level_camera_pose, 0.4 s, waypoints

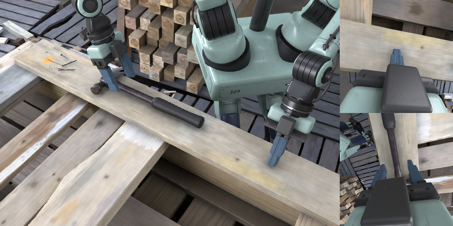R -127 683 796, 32 93 -20, -54 0 -84, 60. L 244 710 546, -27 87 -41, -83 0 56, 0. Camera 887, 0 71 70, 100 0 0
R468671449532593480446500416060 L561678386473587459417500556000

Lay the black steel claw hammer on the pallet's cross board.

R470677447532593480446500416060 L561681387474588461417500555000
